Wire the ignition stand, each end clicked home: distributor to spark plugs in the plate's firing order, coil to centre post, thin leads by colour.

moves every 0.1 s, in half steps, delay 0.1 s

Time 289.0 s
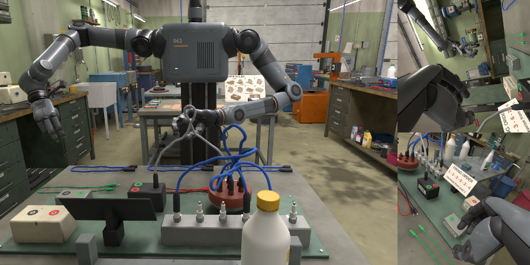C516 R379567476524596514538504407024t517528622i525568624m506569624r487540565e369475566 L488561462452530418585537463024t517474623i525433625m506433625r487460567e599541546

R545542521529520512500t500507499i500496499m500496499r500501500 L578494494527506523500
R551544538527520513500t500499501i500500501m500500501r500500501 L589496494527504523500
R558546551525522511500t500505499i500497499m500497499r500500499 L599496494529502521500
R561544565522522510500t500495501i500502501m500502501r500500501 L605498494528498517500
R560540573518518508500 L605500496528494515500
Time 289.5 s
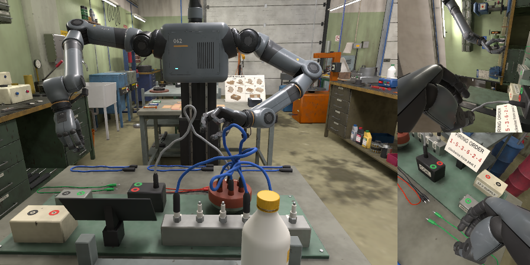C516 R393579486519592534519531407018t517530623i525565624m506565624r487540566e370473562 L512560461441540430574562473024t517474623i525433625m506433625r487460567e616520541

R558538580512516508500r500500501 L606500498527492511500
R556534580506514507500 L604502499526490507500
R550528575501512504500 L596502498524490505500
R545524568498510502500 L585502498523490503500
R540524563496508503500 L575502499521490502500
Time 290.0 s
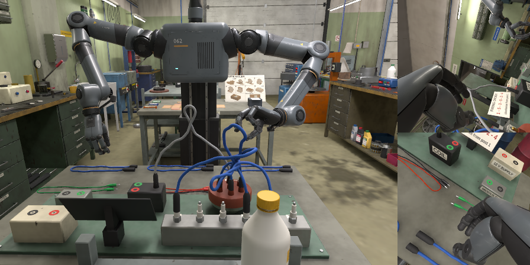C516 R408587507519590539505539408024t517527623i525567625m506567624r487540567e371466562 L539560461442551436569572495024t517474623i525433625m506433625r487460567e623500545

R536522556492508502500 L567504500518490500500
R533520550490508502500 L564502501518490498500
R533522550488506502500 L564500501518490498500
R533526552483506506500 L567502500520488500500
R534530554477506507500 L573502499522488499500
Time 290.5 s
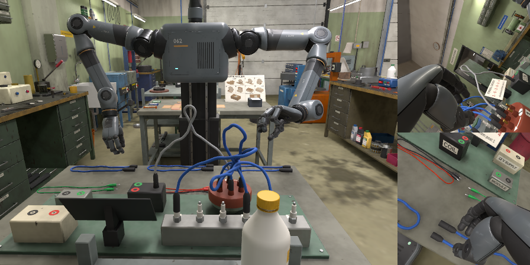C516 R418593522518593531497532405024t517527623i525567625m506567624r487540567e371468565 L558561461448563442569571515024t517474623i525433625m506433625r487460567e625486547

R533532550471506508500 L578500500526486499500
R527532543467506509500 L580500500530484498500
R521530530471504510500 L578500500532484497500
R512528518481502508500 L574500501532484497500
R506522507489500504500 L569502498533484499500
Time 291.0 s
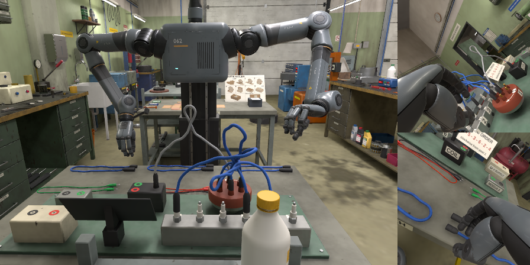C516 R425602533511599505490506401024t517527623i525567625m506567624r487540567e371485582 L579561462457578454566562543024t517474623i525433625m506433625r487460567e623472545

R502510502 L565502497533484499500
L563500497533484499500
L559500498533484501500
L555500499533486503500
L553500499533486503500
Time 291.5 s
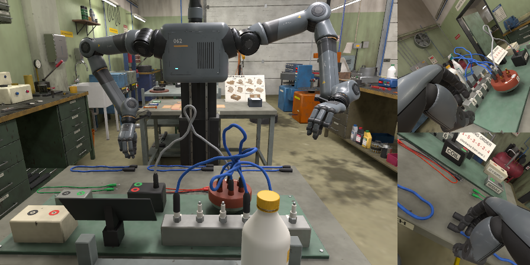C516 R426604533510600502491503400024t517527623i525567625m506567624r487540567e372489586 L596562462461589474557545569024t517474623i525433625m506433625r487460567e621464544

L549500500527488504500
L547500500515492503500
L535500501506496501500
L516500501
hold
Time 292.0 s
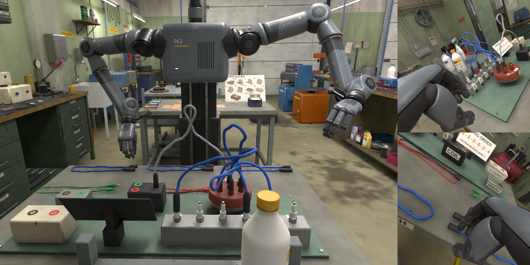C516 R426604533510600502491503400024t517527623i525567625m506567624r487540567e372489586 L608562462461591486550534579024t517474623i525433625m506433625r487460567e621465544

hold
hold
hold
R498518470500500502500
R497534446500498502500
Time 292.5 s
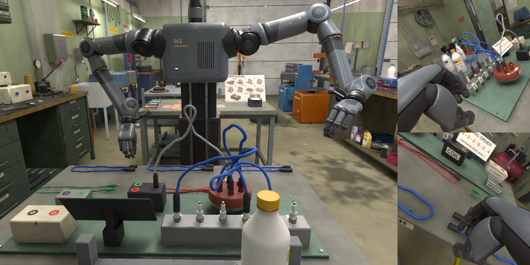C516 R426604532509600502491503400024t517527623i525567625m506567624r487540567e372489586 L608562462461591486551534579024t517474623i525433625m506433625r487460567e621465544

R499534457
R500528488
R501518514
R503508524
R502504518
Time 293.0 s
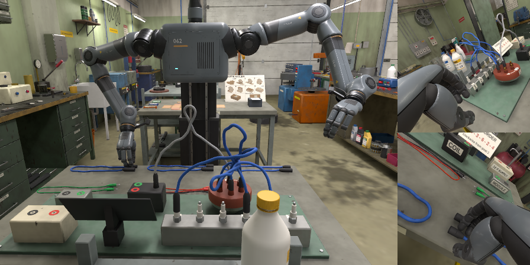C516 R426612527509600502492503400024t517527623i525567625m506567624r487540567e374499588 L608562462461591486551534579024t517474623i525433625m506433625r487460567e621465544

R501504506
R500510498
R501516494
Ri500498499
Ri500497499
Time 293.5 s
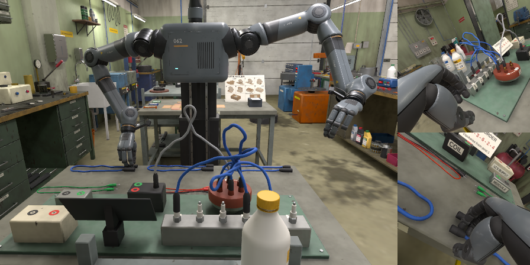C516 R426613527509600502492502400025t517527623i526569625m506567624r487540567e375501589 L608562462461591486550534579024t517474623i525433625m506433625r487460567e621465544

hold
Ri500496500
Rm500501501
Rt500502500i500500501
R498506502t500504500i500501500
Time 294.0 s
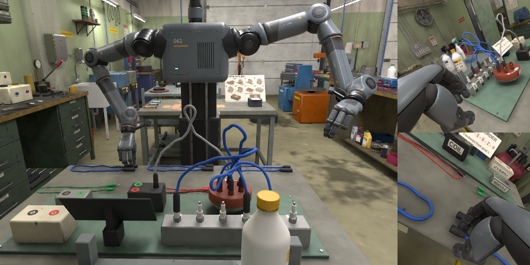C516 R426613527509600502492502400025t517526623i525568625m506567624r487540567e375501589 L608562462461591486550534579024t517474623i525433625m506433625r487460567e621465544

R498506500
R499506496t500503500
R499504494t500503500
R499504496t500503500
R499506496
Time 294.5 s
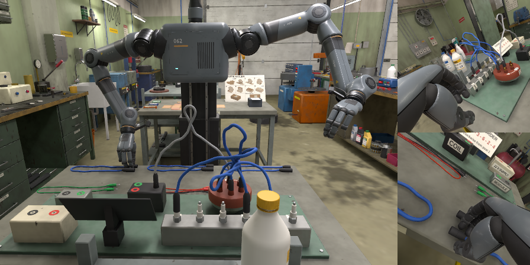C516 R426614526509600502492503400020t517531623i526570625m506565624r487540567e375502588 L608562462461591486551534579024t517474623i525433625m506433625r487460567e621465544

Rt500503500
Rm500503501
Rt500503500i500501500
Rt500503500
hold
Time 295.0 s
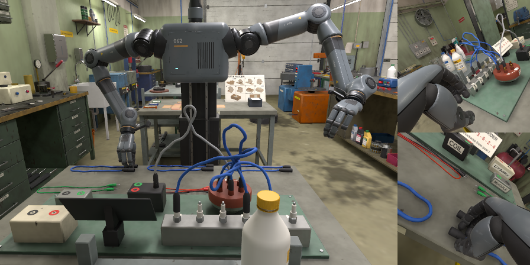C516 R426614526509600502492503400015t517535623i526569624m506564623r487540567e375502588 L608562462461591486551534579024t517474623i525433625m506433625r487460567e621465544

R500502500t500503500
R500492498t500503500
R500478498t500503500
R500458500t500503500
R502448502t499503500
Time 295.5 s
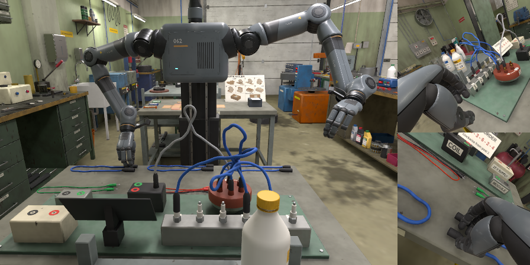C516 R426611525509600502492503400013t517539623i526569624m506567624r487540567e374500588 L608562462461591486551534579024t517474623i525433625m506433625r487460567e621465544

R502464502t499503500
Rt500505498i500497499m500497499r500500499
Rt502517493i499490498m500490497r500500497
R500500500t500501500i500496500m500496500r500499500
Ri500498501m500497501r500500501
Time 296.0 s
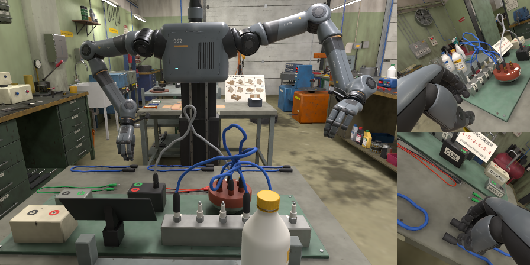C516 R426605526509600502492503400000t518549620i525564623m506562623r487540565e373493586 L608562462461591486550534579024t517474623i525433625m506433625r487460567e621465544

R500500500i500499501m500499502
Ri500497501m500497501
Ri500496500m500495500
Rt500490501m500500499
Rt500484501i500504500m500507500
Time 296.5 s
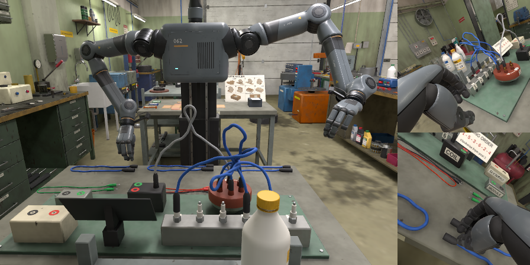C516 R426605526509600502492503400000t517543623i525561625m506558625r487540567e373493586 L608562462461591486551534579024t517474623i525433625m506433625r487460567e621465544

Rt500485500i501506500m500509500
hold
hold
hold
hold
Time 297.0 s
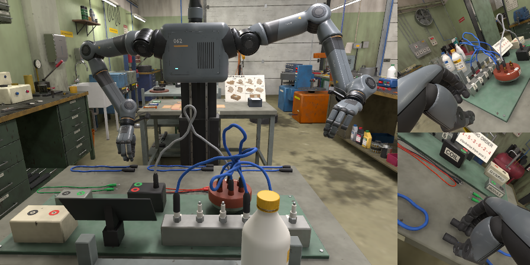C516 R426605526509600502492503400023t516527623i525567625m506567624r487540567e373493586 L608562462461591486551534579024t517474623i525433625m506433625r487460567e621465544

R500504500
R500506500
R500506500
R500502500
hold
hold
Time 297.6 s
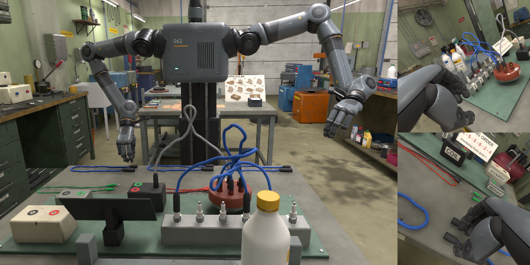C516 R426606526509600502492503400023t516527623i525567625m506567624r487540567e373494586 L608562462461591486551534579024t517474623i525433625m506433625r487460567e621465544

R497512496500502500500
R497526495500504500500
R499534496500504500500e507534505
R500532500
R500524500
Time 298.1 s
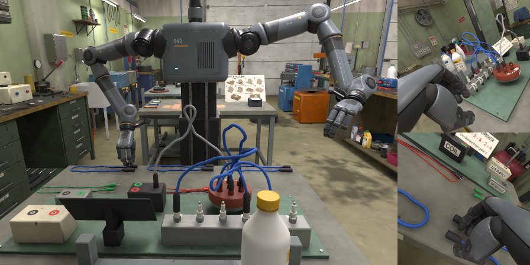C516 R426611525509600502489503401023t516527623i525567625m506567624r487540567e374499587 L608562462461591486551534579024t517474623i525433625m506433625r487460567e621465544

R500516500
hold
Rm500502501
Rm500502501
Rm500503501
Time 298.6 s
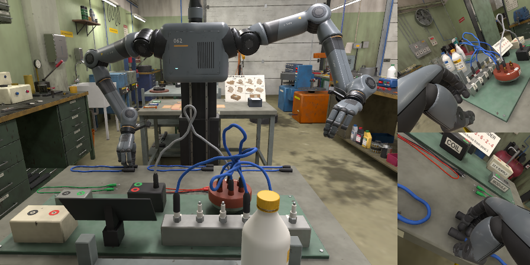C516 R426614525509600502489503401022t516527623i525567625m506565624r487540567e375503588 L608562462461591486551534579024t517474623i525433625m506433625r487460567e621465544

hold
hold
Rm500504501
hold
Rt500503500i500497500m500499501
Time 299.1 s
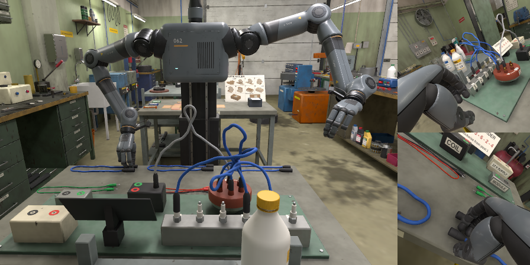C516 R426614525509600502489503401023t516527623i525567625m506566624r487540567e375502588 L608562462461591486551534579024t517474623i525433625m506433625r487460567e621465544

R502502500t500504500i500495500m500496500
Rt500504500
Rt500504500i500495500m500495500
Rt500503500i500495500m500496500
R500504502t500503500i500495500m500496500
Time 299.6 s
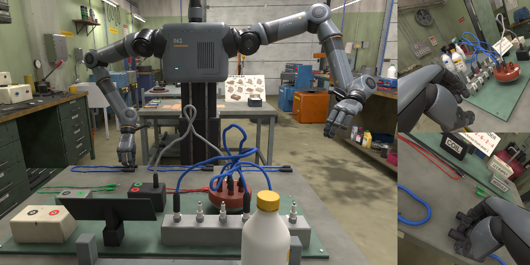C516 R426614525509600502489503401013t517532623i525561625m506562624r487540567e375503588 L608562462461591486550534579024t517474623i525433625m506433625r487460567e621465544

Rt500501500i500499499m500496500
R500504502t500499500m500496501
Rm500496501
Ri500501500m500496500
Rt501509498i500498500m500498499r500500499
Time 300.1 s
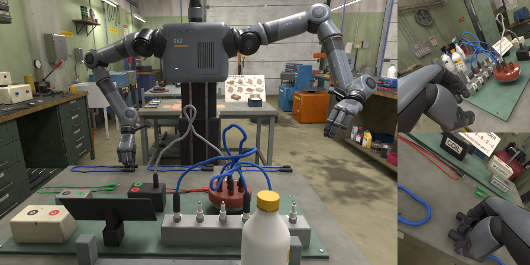C516 R426614524509600502490503401011t516530624i525560624m506556624r487540567e375503588 L608562462461591486550534579024t517474623i525433625m506433625r487460567e621465544

Rt503523492i499491497m500493495r500500497
R500502502t504534485i499485494m500487492
R500492502t505534484i499483493m500485492r500500497
R500476500r500500497
R500454500t504525489i499487495m500488494r500500497
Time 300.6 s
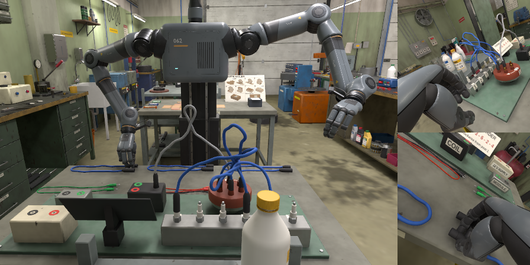C516 R426613525509600502490503401006t516535622i525559624m506556624r487540564e375502588 L608562462461591486551534579024t517474623i525433625m506433625r487460567e621465544

R502446500t503523491i499488496m500489495r500500497
R502466500r500500497
hold
Ri499487495m500488494r500501497
R500500500t504524491
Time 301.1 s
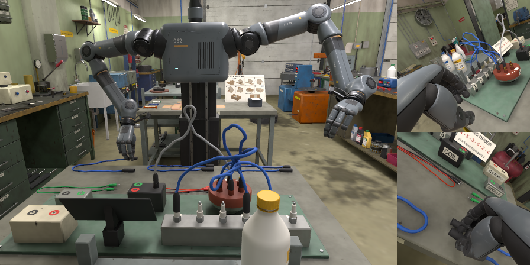C516 R426605525509600502489503401006t516535623i525560625m506557624r487540559e373494586 L608562462461591486551534579024t517474623i525433625m506433625r487460567e621465544

R500496500
R505480497497498505500r500501499
R509468492495496513500
R514470489492494522500
R516476488490492529500
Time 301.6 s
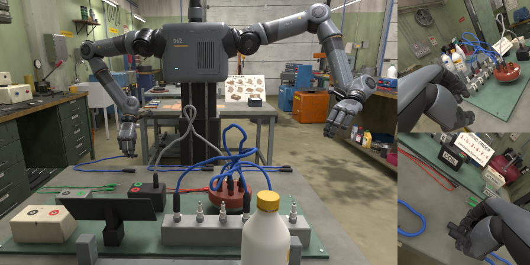C516 R427600524502600499491500400006t516536623i525560625m506557624r487542557e372493585 L608562462461591486551534579024t517474623i525433625m506433625r487460567e621465544

R518478488488492531500
R519480486486490531500
R523482481484490532500e515556511
R524482477484490530500e520560508
R527480472484490530500
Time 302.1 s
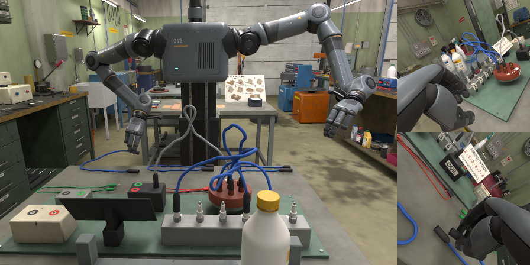C516 R432594519475596485502485401006t516536623i525560625m506557624r487542557e376504589 L608562462461591486550534579024t517474623i525433625m506433625r487460567e621465544

R532480469484488530500
R537480464483488528500
R538480459483488526500
R542480455481486526500
R547482451481486526500
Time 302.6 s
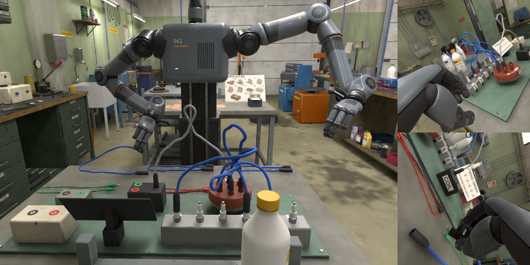C516 R441588508453582467519472406006t516536623i525560625m506557624r487542557e384522589 L608562462461591486551534579024t517474623i525433625m506433625r487460567e621465544

R553482448483486526500
R554480446483484526500
R560482445483482526500
R567484441485482524500t504526489i499485495m500487494r500501499e540550447
R573486440485480524500t503524490i499486495e543546440
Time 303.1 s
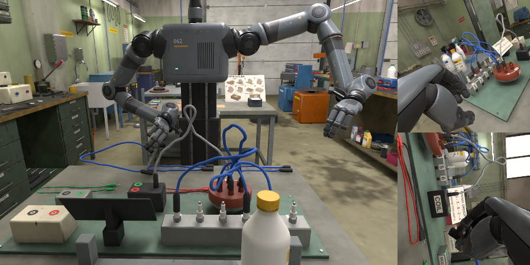C516 R455582493442561446540464416006t516536623i525560625m506557624r487542557e395539581 L608562462461591486551534579024t517474623i525433625m506433625r487460567e621465544

R577486439486480523500t504527488i499484494m500486493e545542440
R580488442488480521500t505531486i499482493m500484491e547540441
R582490444490480520500t505534483i498481492m500482490
R585494446492480520500
R587494445493480518500
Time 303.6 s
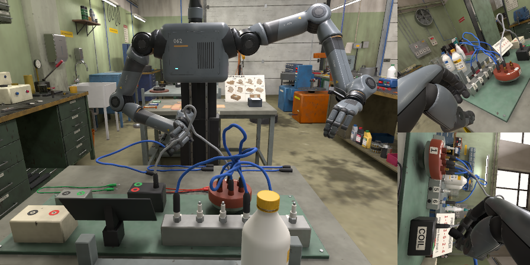C516 R477578476442541429562466429005t516536623i525560625m506556625r486543556e408551565 L608562462461591486551534579024t517474623i525433625m506433625r487460567e621465544

R587496449495480517500
R588498451497482517500
R588500451497482517500
R585502449498480519500
R581504446498478521500
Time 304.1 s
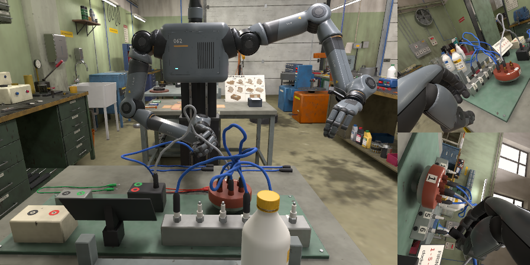C516 R502577462449527418578475443005t516536623i525560625m506556625r486543556e424556550 L608562462461591486551534579024t517474623i525433625m506433625r487460567e621465544

R574506444499476523500e539490435
R558510443497476523500
R536512446497476523500
R515514456497482517500
R501512467498490511500
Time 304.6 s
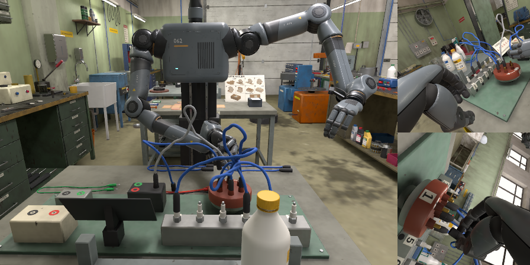C516 R518579447462514408592492461005t516536623i525560625m506556625r486543556e433553534 L608562462461591486550534579024t517474623i525433625m506433625r487460567e621465544

R497506484t505530486i499482493m500484491
Rt505532485i498481493m500483491
R498500500502498500500t505533483i498480492m500482490
hold
Rt504531486i498482493m500484491
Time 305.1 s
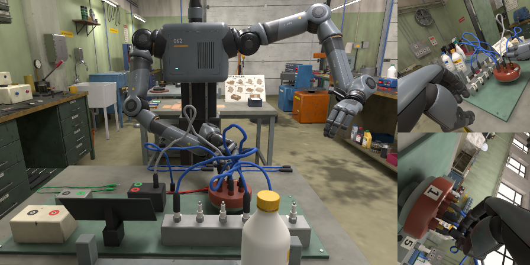C516 R518580444465513407593495464005t516536623i525560625m506556625r486543556e433552531 L608562462461591486551534579024t517474623i525433625m506433625r487460567e621465544

Rt504526489i499484494m500486493
Rt504530487i498482493m500484492
Rt505534484i498480492m500482491
Rt505534483m500482490
Rt505535483i498479492m500481490
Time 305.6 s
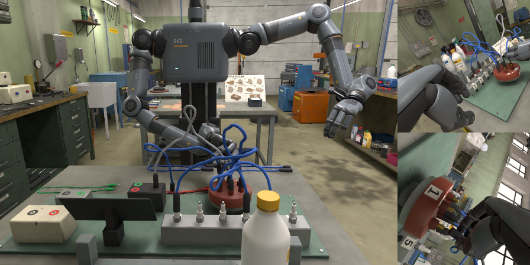C516 R518580444465513407593494464005t516536623i525560625m506556625r486543556e433552531 L608562462461591486551534579024t517474623i525433625m506433625r487460567e621465544

R500506500496500503500
R498514502493500506500i498479491
R498516502495500505500
R500514500
R500512500
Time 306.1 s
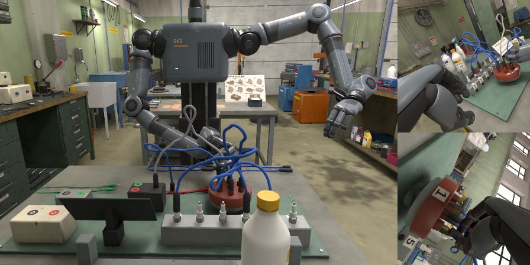C516 R517583444465510407593496464005t516536623i525560625m506556625r486543556e433552530 L608562462461591486550534579024t517474623i525433625m506433625r487460567e621465544

R500510500
R500508500
hold
hold
R500504500
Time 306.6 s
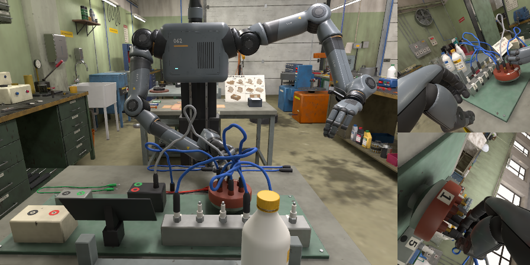C516 R517585444465509407593496464005t516536623i525560625m506556625r486543556e434552530 L608562462461591486551534579024t517474623i525433625m506433625r487460567e621465544

R498512500502500502500
R498520500
R496526501502500502500
R496530499504500501500
R494528499
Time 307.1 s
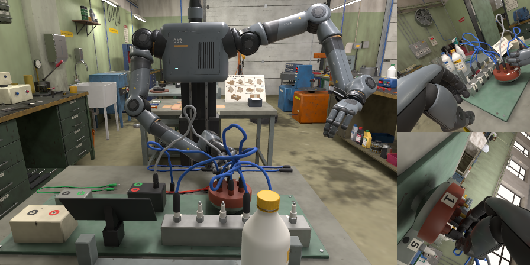C516 R518587444465509407593496464005t516536623i525560625m506556625r486543556e435552530 L608562463461591486551534579024t517474623i525433625m506433625r487460567e621465544

R494526499
hold
hold
R494518499
R496510499503500504500
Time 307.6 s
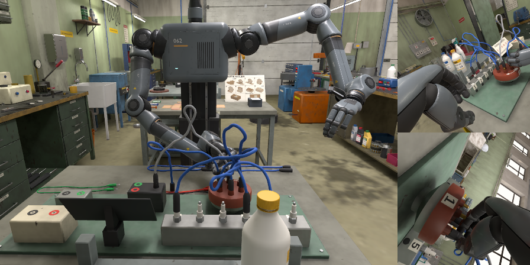C516 R518587444465510407593495464005t515536623i525560625m506556625r486543556e435552530 L608562463461591486551534579024t517474623i525433625m506433625r487460567e621465544

R496504499501500504500
R498498500498500502500
R498494500
hold
R498494500
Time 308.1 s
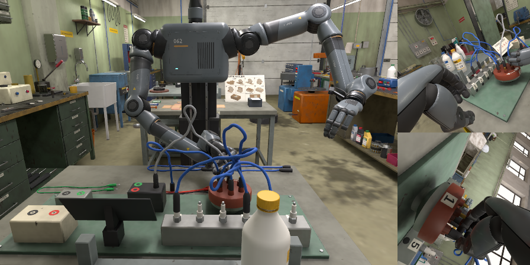C516 R518587444465510407593496465005t516536623i525560625m506556625r486543556e434552530 L608562462461591486550534579024t517474623i525433625m506433625r487460567e621465544

hold
R500494500498500500500
hold
Rt505534483
R498500500t503525489i499485494m500488492r500499503
R498504498500500500500t501507497i500497498m500501497r500499505
R498502500t500493500i501505499m500509499r500498509
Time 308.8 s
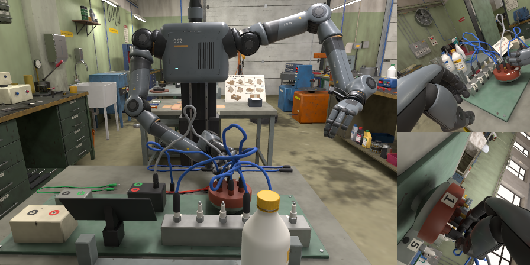C516 R518587444465509407593496465006t517536623i525560625m506556625r486543557e435552530 L608562462461591486550534579024t517474623i525433625m506433625r487460567e621465544

R498498502t500491500i501506499m500510500r500500506
R504494511t500490501i501506500m500510501r500499505
R509490523t500495500i500504500m500504500r500499503
R517478541t500499500i500501500m500501500
R522468557i500499500m500499500
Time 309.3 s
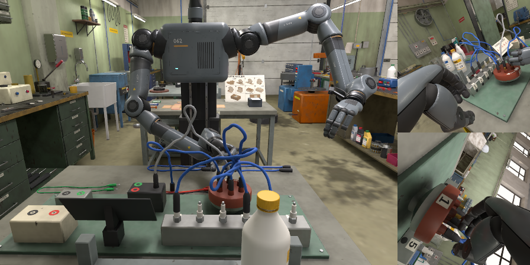C516 R519584447465510407593496464024t517527623i525567625m506567624r487541566e434552531 L608562462461591486551534579024t517474623i525433625m506433625r487460567e621465544

R526462564
R524464558
R516478536
R504492511
hold
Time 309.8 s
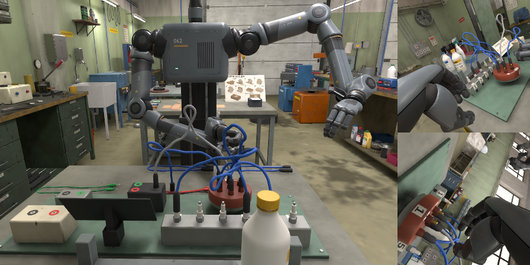C516 R524576460465510407593496464022t517527623i525566625m506566625r487540567e435555539 L608562462461591486550534579024t517474623i525433625m506433625r487460567e621465544

hold
hold
hold
R499490516504498501500t500498500i500502500m500502500
R494484528513494501500
R477486527521488504500e453500520
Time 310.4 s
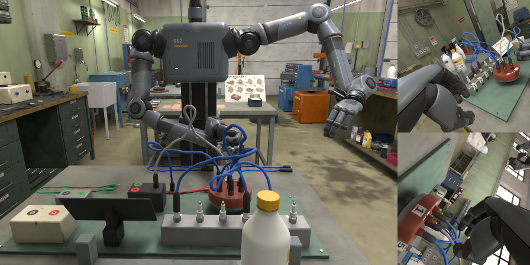C516 R524575461465510407594497465023t517527623i525566625m506567625r487540567e434555540 L608562462461591486550534579024t517474623i525433625m506433625r487460567e621465544

R457490517526484505500
R434498506528482506500
R418506497528482506500
R409512496527482504500
R406518499526482505500e395446497
